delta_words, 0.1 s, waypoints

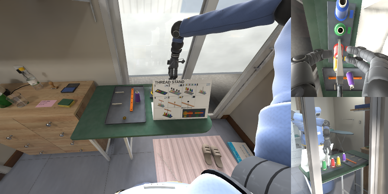R 217 450 735, -1 100 0, 0 0 -100, 34, tips 0 -29 158, 15 28 160, -15 28 160. Base. Camera 639, 0 68 73, 100 0 0

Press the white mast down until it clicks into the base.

R right 1 down 17 near 1 tipaway 0 open 1t500500500i500500500m500500500 B500500500
